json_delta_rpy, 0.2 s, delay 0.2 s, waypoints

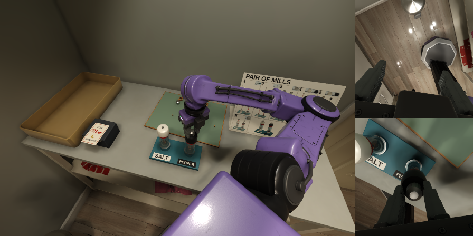R 324 -335 187, 0 0 -100, -26 -97 0, 33. L 364 434 458, 0 0 -100, 0 -100 0, 94. Base. Head -43 50. Camera 106 -53 681, 47 -45 -76, -69 -73 0

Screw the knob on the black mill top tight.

{"right": {"position": {"x": 0.1, "y": -0.6, "z": 0.3}, "rotation": {"roll": 0.0, "pitch": 0.0, "yaw": 32.1}}, "left": {"position": {"x": 0.0, "y": 0.2, "z": -0.3}}, "base": {"forward": -0.1, "left": 0.0, "turn_left": 0.0}, "head": {"pan": 0.2, "tilt": 0.0}}
